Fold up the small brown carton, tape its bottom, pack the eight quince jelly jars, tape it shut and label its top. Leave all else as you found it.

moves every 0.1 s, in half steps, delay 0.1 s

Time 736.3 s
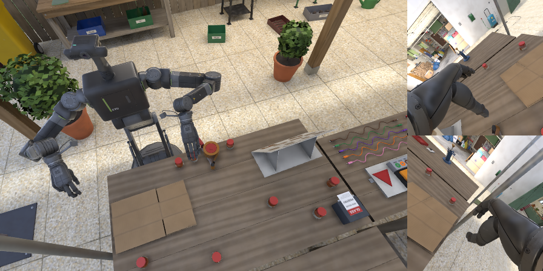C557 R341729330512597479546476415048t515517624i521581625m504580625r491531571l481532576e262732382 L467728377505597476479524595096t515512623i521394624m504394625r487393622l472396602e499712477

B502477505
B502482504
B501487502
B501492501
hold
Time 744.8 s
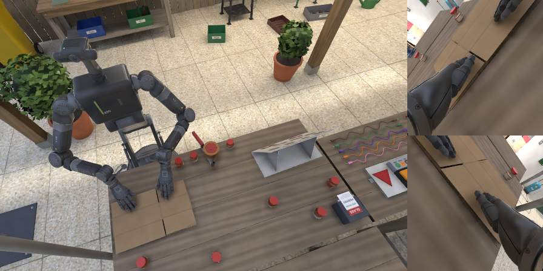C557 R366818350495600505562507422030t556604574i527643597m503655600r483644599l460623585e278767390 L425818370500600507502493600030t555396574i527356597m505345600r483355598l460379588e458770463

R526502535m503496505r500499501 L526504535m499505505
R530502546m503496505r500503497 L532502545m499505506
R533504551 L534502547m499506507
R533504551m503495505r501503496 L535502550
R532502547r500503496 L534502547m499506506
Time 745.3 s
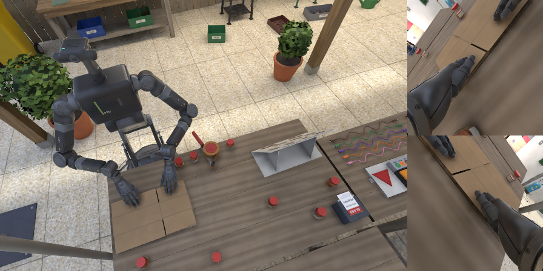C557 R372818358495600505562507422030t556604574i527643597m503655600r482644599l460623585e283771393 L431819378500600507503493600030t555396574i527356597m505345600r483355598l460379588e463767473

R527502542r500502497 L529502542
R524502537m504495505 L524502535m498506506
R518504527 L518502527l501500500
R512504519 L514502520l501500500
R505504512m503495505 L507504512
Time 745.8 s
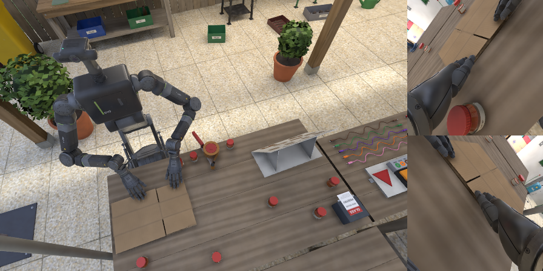C557 R378818366495600505561507421030t556604574i527643597m504654601r483643600l460623585e288774395 L437818386500600507503493600029t555396574i527356597m504347602r483355598l461380588e467763480

Rm503495506 Ll499500500
R501500504 L501498502l499497496
R499492504m504494506 L500492502m499505506
R500480502m504495506 L500480502
R498468500 L498468500m499503504
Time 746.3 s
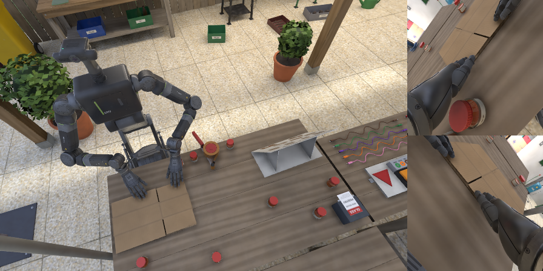C557 R379817367495600506562507422029t556604574i527643597m506651604r483643600l460623585e288774395 L438818387500600507502493600028t555396574i527356597m504349604r483355598l461379588e468762481

R497460497m500499501 L499458498m500501501
R497456497m497503497 L497454497m501496496
R497460497m497504495e500486482 L497460497m501496495
R497466497e500488484 L497466495m501497496
R498478500 L499478498
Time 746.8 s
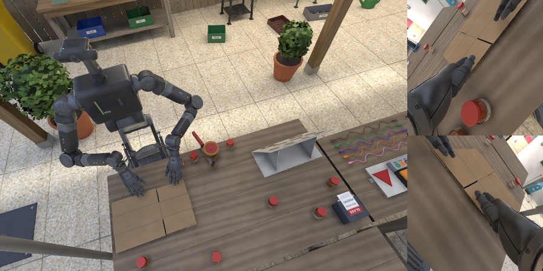C557 R378808367494600506562509422029t556604574i527643597m505652603r483643600l460623585e288772391 L438808387500600508502492600029t555396574i527356597m504348604r483355598l461379588e470760479

Lm500499499
R500496500
hold
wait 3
L496498499
R498500500
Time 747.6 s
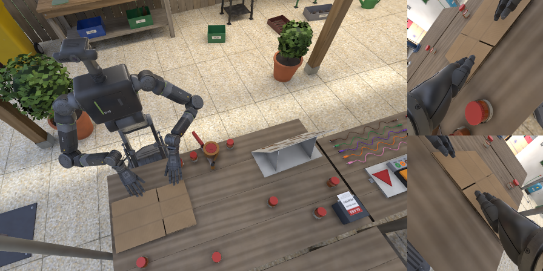C557 R378806367494600507562509422029t556604574i527643597m505653602r483643600l460623585e289772391 L437807387500600509502491600029t555396574i527356597m504347602r483355598l461379588e470760478

hold
hold
hold
R493492486508510494500 L507490489504490509500
R489486469513522489500 L518482478507478520500
R482476446523536483500 L530472460510466533500
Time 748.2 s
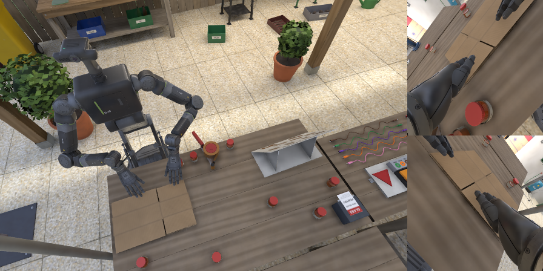C557 R378805364498599511557510419029t556604574i527643597m505653602r483643600l460623585e288771391 L439805385494599510496489599029t555396574i527356597m504347602r483355598l461379588e470760477

R479472435528544478500 L536468453512458542500
R474466428531552475500 L543462449515450547500
R475466426533556475500 L546462447517448549500e500496457
R475466426533556475500 L544462447517448549500
R475466426533556473500 L544462447516446551500
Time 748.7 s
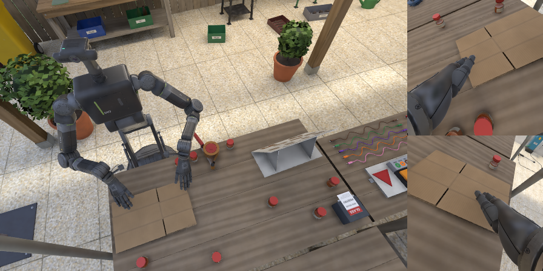C557 R373797348527591531522526406029t556604574i527643597m505653602r483643600l460623585e287771390 L447796372451586511465469588029t555396574i527356597m504347602r483355598l461379588e470759466

R473468427531554473500 L543462451517446549500
R473466427533556473500 L543462451515446549500
R474466430533556473500 L541464450515446549500
R476466430533556473500 L541464452516446551500
R473468432533556473500 L541464452516446551500
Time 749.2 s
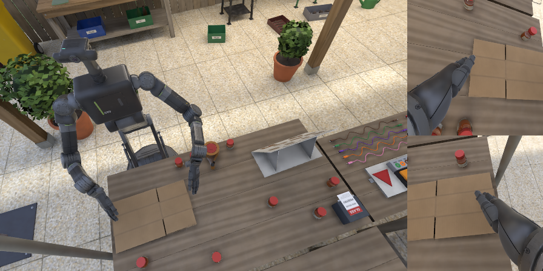C557 R369788330562571533487551415029t556604574i527643597m505653602r483643600l460623585e291771389 L457787359418556490451439561029t555396574i527356597m504347602r483355598l461379588e468758455

R475468432533556475500 L540464454515448549500
R475468434533554475500 L536464455515448549500
R478474437531552475500e521490482 L533470457515448549500
R480502446526546478500 L526496463513456540500
R485532459520536484500 L517530471511468530500
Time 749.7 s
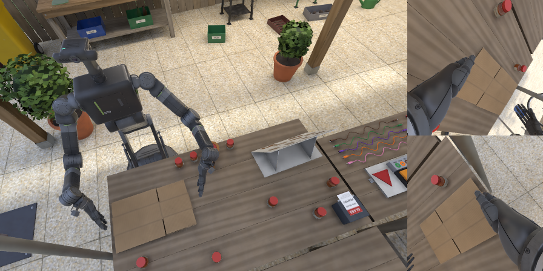C557 R364782313587547515468576444029t556604574i527643597m505653602r483643600l460623585e296769385 L466779346412524458461413532029t555396574i527356597m504347602r483355598l461379588e465757447

R493556480513520491500 L506550483506482516500
R498560493505508497500 L499554494502492507500
R500552502 L496546501
R499536504 L495532503
R499520504 L498516501
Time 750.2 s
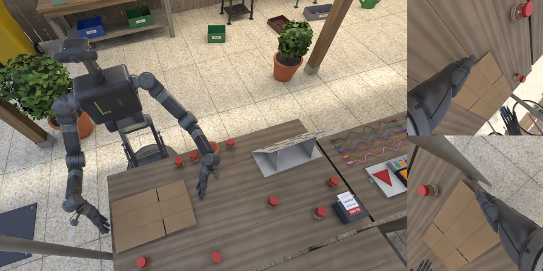C557 R364795310590543510467581451029t556604574i527643597m505653602r483643600l460623585e298772388 L466790344414518451466410526029t555396574i527356597m504347602r483355598l461379588e462759444

hold
hold
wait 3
R498496501 L499496504
hold
hold
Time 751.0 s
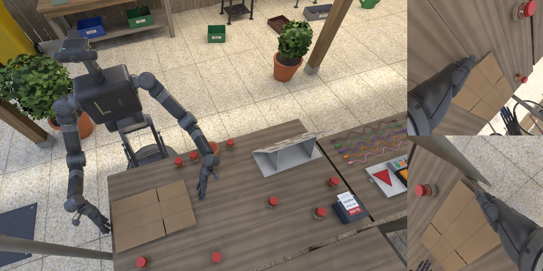C557 R363796310590543510467581451029t556604574i527643597m505653602r483643600l460623585e298772389 L466791344415519452466410526029t555396574i527356597m504347602r483355598l461379588e462760445

R500496502
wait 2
R505498503
R513498505
R522498510
R526498511
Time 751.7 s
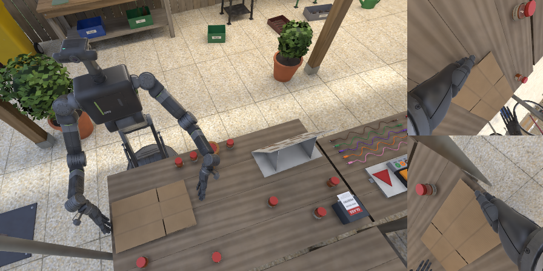C557 R366796310590543510467581451029t556604574i527643597m505653602r483643600l460623585e299772389 L466791344415519452466410526029t555396574i527356597m504347602r483355598l461379588e462760445

R530498513
R532498514r500502497
R530498512
R526498511
R518498509r499502496
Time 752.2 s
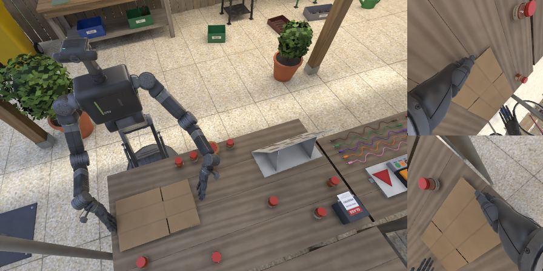C557 R373796313590543510466580451029t556604574i527643597m505653602r483643600l460623585e303773390 L466791344415519452466410526029t555396574i527356597m504347602r483355598l461379588e462760445

R513498507r499502496
R507498504r499502495
hold
Rr500501497
Rr500501500
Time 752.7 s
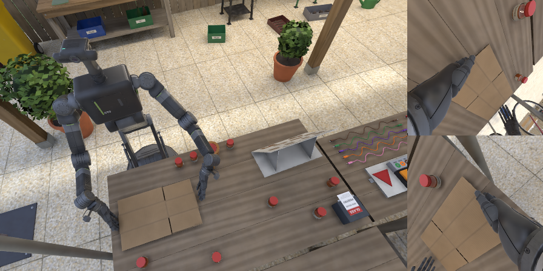C557 R375796314590543510466580451029t556604574i527643597m505653602r482645596l460623585e304773390 L466791344415519452466410526029t555396574i527356597m504347602r483355598l461379588e462760445

Rr501498503
R496500501r500499502
R496502499 L498500500
R494504499 L497502497
R492504498500502500500 L495506495
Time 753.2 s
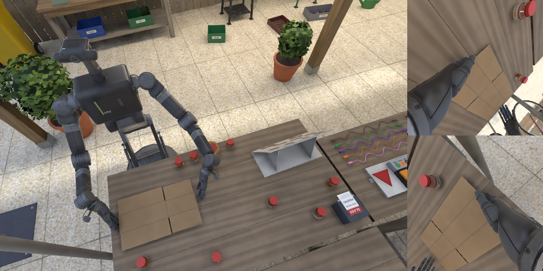C557 R375796313590543510467581451029t556604574i527643597m505653602r482645597l460623585e304773390 L466792344415519452466410526029t555396574i527356597m504347602r483355598l461379588e461760444

R492506498 L495506495500502500500
R492506498 L495508495
R493506496m500499501 L495506495
R500498502 L499496504
Rm499501499
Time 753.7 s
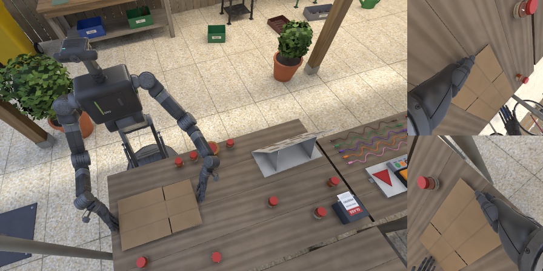C557 R374797313589544509465580451029t556604574i527643597m505652603r482643599l460623585e304773390 L466793343414519452466410527029t555396574i527356597m504347602r483355598l461379588e461759442

Rr500502498
Rm500500501 L498496501
Rm500500501
Rm500501500
R498498500m500501498 L495498497
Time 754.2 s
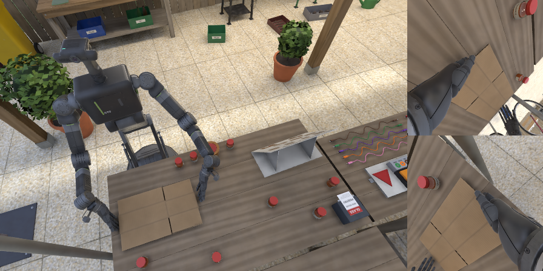C557 R374797313590544509466580451029t556604574i527643597m505653603r482645597l460623585e304773390 L466793343414518452466410526029t555396574i527356597m504347602r483355598l461379588e461759443

R496498499500502498500m500499501 L488498491498502500500
R504496501m500500499 L477498486
R515492506m500499500r500500499 L468500486
R525482508499500498500m500499500r500500499 L470500488
R523466508m500503496r500499500 L477498494
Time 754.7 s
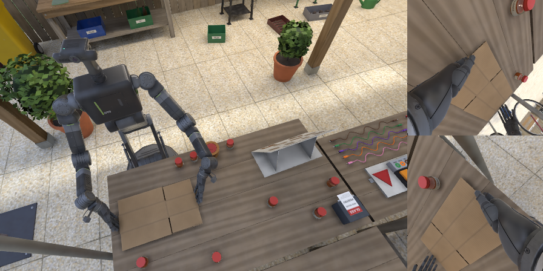C557 R376796313590543508465580452029t556604574i527643597m504652604r482645597l460623585e305773390 L462793340414519453465410527030t555396574i527356597m504345600r483354596l461379588e459760442

R524454510m500498502r500500501e507492487 L479500495r499501501
R526450511m500500499e499486479 L480502497
R528450511m500497503r500499502e497484477 L482504498m499503503
R530450512m500496503r500497504e505486481 L484504498m499503504r498503504
R528448511m500496504r500495506 L486504499m499505505r498504505
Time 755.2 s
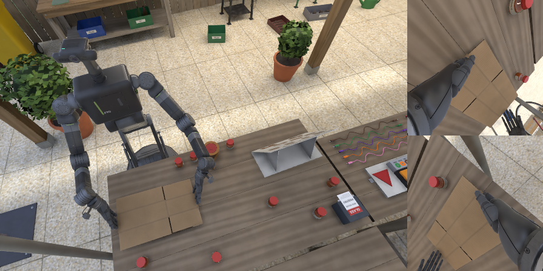C557 R379785314589545506463579451031t556604574i527643597m504657598r482649592l460623585e305770386 L460792339415522452462411526031t555396574i527356597m505343598r483352593l461379588e459760442

R526446511m500495504r500494507 L486504499m498505506
R524450510 Lm498506507r498504505
R522456510m500495504r500492509 Lr497505505
R518464509m500496503r499493509 Lm498506507r497505506
R517472508m499495505r499493508 Lm498507508r497506507
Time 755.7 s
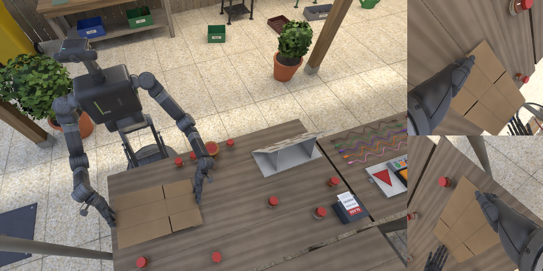C557 R382775315589545506463579451032t556604574i527643597m505658594r482650591l460623585e307767382 L460792339415523452462411526031t555396574i527356597m505344598r483352594l461379588e459760442

R515480508m499494507r499492509 Lm498508509r497508508
Rm500493508r500491510
Rm500493509r500490512 Lm498509509r497509509
Rm500492510r500490512 Lm498509509r497507508
Rm500492510r500489513 Lm498509509r497508508
Rm500492510r500489513 Lr497508508
